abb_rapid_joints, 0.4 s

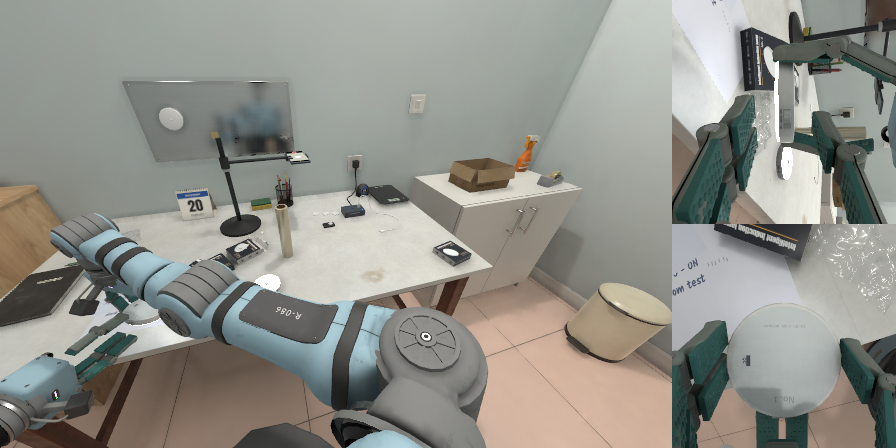R joints 80 -7 27 -7 -97 75, 610 -164 96, 19 -8 -98, -92 -36 -15, 81. L joints 45 -15 61 54 -66 17, 585 -100 103, 40 -88 -25, -5 -29 96, 42. Torso joints 192. Camera 63 -78 535, 41 -74 -53, -88 -48 0
T_ROB_R: MoveAbsJ [79.9,-7.4,27.5,-7.4,-96.9,74.7], vmax, fine, tool0;
T_ROB_R: g_MoveTo 81.0;
T_ROB_L: MoveAbsJ [44.7,-14.5,61.3,54.3,-65.8,16.9], vmax, fine, tool0;
T_ROB_L: g_MoveTo 42.3;
Set_torso [191.8];

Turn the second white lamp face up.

T_ROB_R: MoveAbsJ [79.8,-7.5,27.8,-7.4,-97.1,74.7], vmax, fine, tool0;
T_ROB_R: g_MoveTo 71.3;
T_ROB_L: MoveAbsJ [48.4,-16.4,52.2,55.1,-61.4,12.8], vmax, fine, tool0;
